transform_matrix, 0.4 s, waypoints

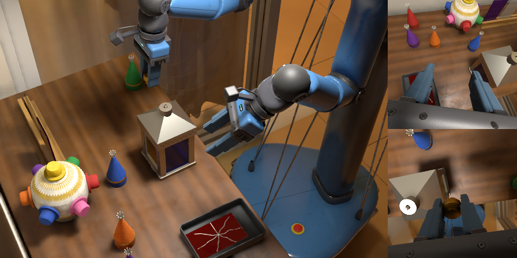R 567 61 238, 12 6 -99, 23 -97 -3, 29. L 487 329 272, 69 -15 -71, -21 -98 0, 58. Base. Camera 760 1115 1233, -19 -64 -75, -96 28 0
right matrix: 0.966 0.227 0.122 0.567 0.222 -0.973 0.057 0.061 0.131 -0.028 -0.991 0.238; gripper: 0.029
left matrix: 0.694 -0.206 0.690 0.487 -0.142 -0.979 -0.148 0.329 0.706 0.005 -0.709 0.272; gripper: 0.058
base: 0.000 0.000 0.000

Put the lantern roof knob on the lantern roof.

right matrix: 0.924 0.382 0.031 0.552 0.381 -0.924 0.027 0.127 0.039 -0.013 -0.999 0.240; gripper: 0.000
left matrix: 0.696 -0.202 0.689 0.487 -0.143 -0.979 -0.144 0.331 0.704 0.002 -0.710 0.272
